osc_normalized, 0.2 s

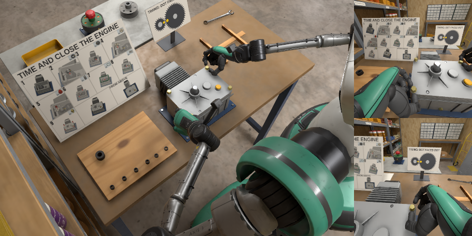R 517 -97 1000, 14 56 -82, 97 -24 0, 11, tips 18 28 106, 18 66 108, 6 43 74, -10 40 66, -21 39 60. L 389 88 1001, 21 -53 -82, -93 -37 0, 11, tips 18 -28 107, 17 -65 108, 7 -43 74, -10 -40 66, -21 -39 59. Base. Camera 5 471 1926, 39 -32 -87, -63 -78 0

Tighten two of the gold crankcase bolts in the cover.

[0.000, -0.002, 0.004, 0.000, 0.000, 0.000, 0.88, 0.001, 0.026, 0.000, 0.000, -0.031, 0.000, 0.000, 0.000, 0.000, 0.000, 0.000, 0.000, 0.000, 0.000, 0.000, 0.000, 0.000, 0.000, 0.000, 0.000, 0.000, 0.91, 0.000, -0.031, 0.000, 0.012, 0.037, -0.006, 0.000, 0.000, 0.000, 0.000, 0.000, 0.000, 0.000, 0.000, 0.000, 0.000, 0.000, 0.000]
